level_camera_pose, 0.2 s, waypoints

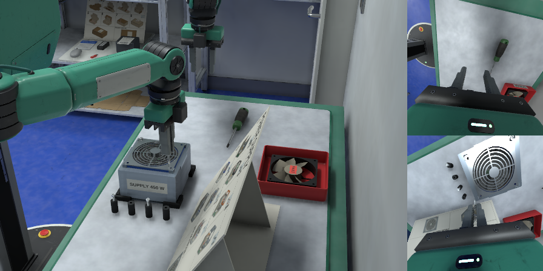R -83 621 984, 1 100 0, 38 0 93, 8. L -5 596 1366, 0 100 0, 98 0 -22, 42. Base. Camera 795, 0 52 86, 100 0 0
R479655496501600500538500593008 L499649591500600500598500478042 B500500500

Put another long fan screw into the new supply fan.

R479654498501600500497500600000 L499649592500600500598500479042
